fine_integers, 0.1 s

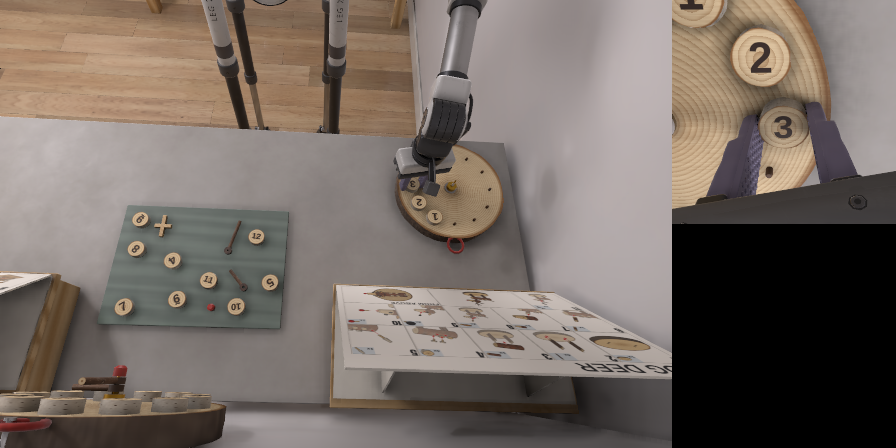R 571 304 822, 0 0 -100, 14 -99 0, 33. Base. Camera 970 70 1558, -38 7 -92, 5 100 5
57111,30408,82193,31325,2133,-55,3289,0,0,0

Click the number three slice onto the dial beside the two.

57115,30426,82290,31239,2127,-64,4789,-14,1,1
